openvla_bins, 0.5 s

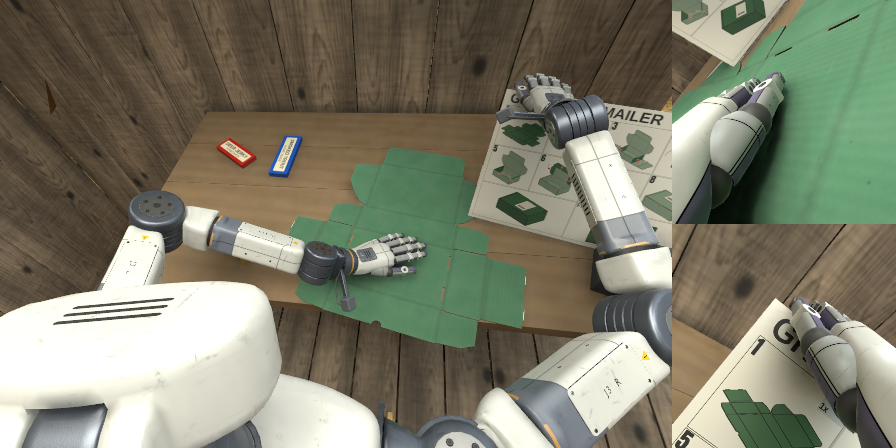R 420 -223 782, 15 22 96, 18 -96 19, 27, tips 50 106 73, 27 143 97, 4 153 102, -17 144 97, -40 123 85. L 129 123 869, 38 44 82, -85 51 12, 31, tips 55 -104 74, 26 -145 96, 5 -155 100, -19 -145 97, -40 -123 85. Base. Camera 1533, -10 -60 -80

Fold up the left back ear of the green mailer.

128 128 128 128 128 128 95 128 128 128 128 128 128 128 128 128 128 128 128 128 128 128 128 128 128 128 128 128 41 128 128 128 128 129 128 127 130 129 130 128 128 128 128 128 128 128 128
